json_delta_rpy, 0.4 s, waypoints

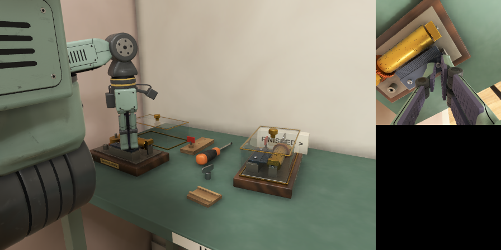R 617 203 897, 0 0 -100, -67 -74 0, 8. Base. Camera 80 -282 1143, 84 47 -28, 48 -88 -3

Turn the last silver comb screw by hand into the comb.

{"arm": {"position": {"x": 5.3, "y": 2.4, "z": -0.1}, "rotation": {"roll": 0.0, "pitch": 0.0, "yaw": -56.1}, "grip": 0.06}}
